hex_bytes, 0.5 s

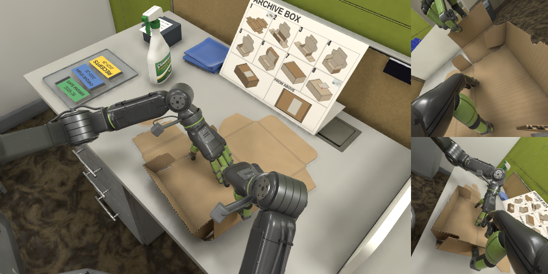R 68 650 375, -3 100 6, -38 -6 92, 35, tips 15 13 111, 15 81 111, 6 44 74, -10 40 66, -21 39 60. L 11 765 542, 3 100 -1, -73 2 68, 96, tips 14 8 123, 21 -105 125, 4 -107 125, -12 -107 121, -28 -104 102. Base. Camera 781, 1 76 65, 100 -1 0

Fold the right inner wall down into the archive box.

75F58D702800800800A298008008008008008008008008008008008008008008008007FB80080080080000080E8037FC8008008007FA80C7FF800800800800800800800800800
